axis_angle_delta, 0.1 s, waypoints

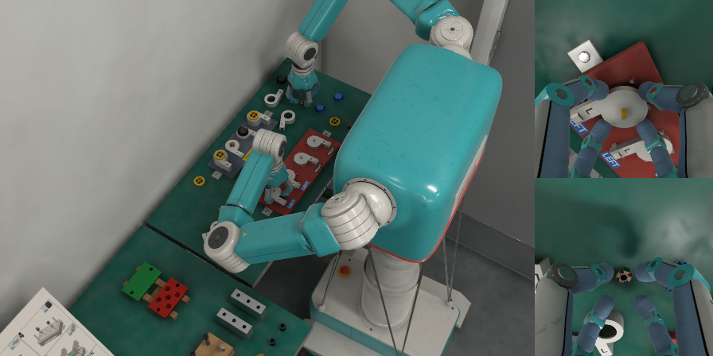R 431 -238 830, 0 0 -100, -79 62 0, 30, tips 0 -21 123, 22 0 123, 0 22 123, -22 0 123. L 343 94 832, 0 -1 -100, 98 21 0, 38, tips 0 26 122, 27 0 123, 0 -26 123, -26 0 123. Base. Camera -232 948 2415, 32 -46 -83, -86 -50 -6

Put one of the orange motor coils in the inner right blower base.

right position: 0.0 0.1 -1.1; rotation: 0.00 -0.04 1.00 0.9; gripper: 2.6; thumb: 0.0 0.2 0.0; index: -0.2 0.0 -0.1; middle: 0.0 -0.2 -0.1; ring: 0.2 0.0 -0.1
left position: 0.0 0.0 -0.5; rotation: 0.00 0.02 -1.00 0.4; gripper: 3.5; thumb: 0.0 0.0 0.0; index: -0.2 0.0 -0.1; middle: 0.0 0.3 -0.1; ring: 0.2 0.0 -0.1
base: 0.1 0.0 0.0
